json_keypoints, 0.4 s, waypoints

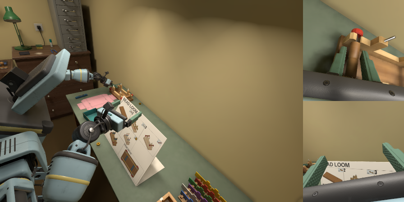R 505 -313 383, 94 35 -7, 35 -94 -3, 110. L 790 438 52, 77 -18 -61, 7 -93 37, 29. Base. Camera 247 -760 770, 55 63 -55, 80 -59 11
{"right": {"points": [393.1, -354.3, 391.4, 482.8, -251.7, 385.2, 527.7, -373.6, 380.8]}, "left": {"points": [698.0, 460.1, 125.2, 792.2, 415.6, 60.9, 788.6, 460.6, 42.9]}, "base": [0.0, 0.0, 0.000]}

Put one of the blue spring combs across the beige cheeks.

{"right": {"points": [393.1, -354.3, 391.4, 482.8, -251.7, 385.3, 527.7, -373.6, 380.9]}, "left": {"points": [696.9, 461.4, 129.4, 791.2, 417.0, 65.2, 787.6, 461.9, 47.1]}, "base": [-0.1, 0.0, 0.000]}
